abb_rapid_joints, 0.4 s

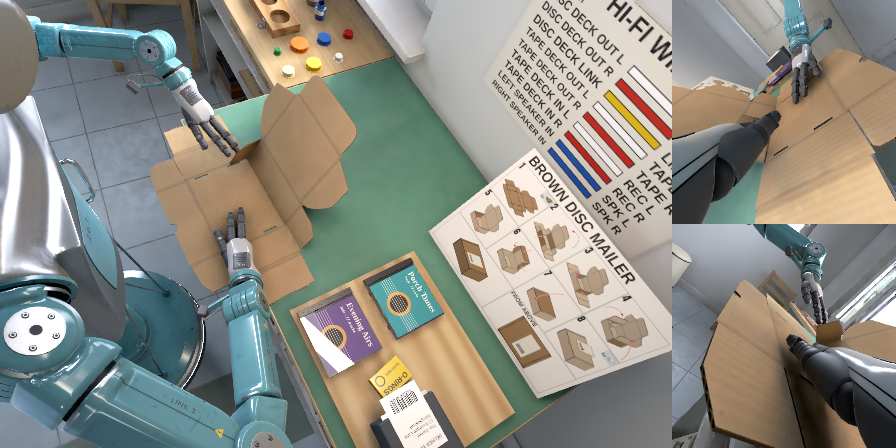R joints 70 56 -106 119 29 -10 24, 377 -87 737, 12 30 -95, 32 89 32, 29, tips 56 104 74, 27 143 97, 4 154 102. L joints 17 54 -19 117 84 -58 -43, 420 211 792, 8 -19 -98, -36 91 -20, 29, tips 55 -104 74, 27 -143 97, 4 -153 102. Torso joints 232. Base. Camera 289 -439 1660, 32 32 -89, 87 -47 14
T_ROB_R: MoveAbsJ [69.8,55.6,-105.6,118.8,29.1,-10.4,23.9], vmax, fine, tool0;
T_ROB_R: g_MoveTo 29.5;
T_ROB_R: Set_thumb [55.9,104.0,74.2];
T_ROB_R: Set_index [26.7,143.2,97.1];
T_ROB_R: Set_middle [4.4,153.7,101.7];
T_ROB_L: MoveAbsJ [17.0,53.9,-19.2,116.7,83.9,-57.8,-43.5], vmax, fine, tool0;
T_ROB_L: g_MoveTo 29.3;
T_ROB_L: Set_thumb [55.2,-104.0,74.0];
T_ROB_L: Set_index [26.7,-143.3,97.5];
T_ROB_L: Set_middle [3.9,-153.3,102.1];
Set_torso [231.7];
Set_base [0.0,0.0,0.0];

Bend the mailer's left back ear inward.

T_ROB_R: MoveAbsJ [71.0,54.5,-106.9,118.3,30.5,-13.9,24.5], vmax, fine, tool0;
T_ROB_R: g_MoveTo 14.5;
T_ROB_R: Set_thumb [56.0,104.4,74.3];
T_ROB_R: Set_index [24.8,139.1,101.2];
T_ROB_R: Set_middle [0.8,134.2,118.8];
T_ROB_L: MoveAbsJ [11.7,58.9,-15.3,115.3,92.9,-56.6,-52.7], vmax, fine, tool0;
T_ROB_L: g_MoveTo 29.6;
T_ROB_L: Set_thumb [55.2,-104.1,74.0];
T_ROB_L: Set_index [26.8,-142.9,98.0];
T_ROB_L: Set_middle [4.9,-153.2,102.1];
Set_base [0.0,-0.1,0.0];
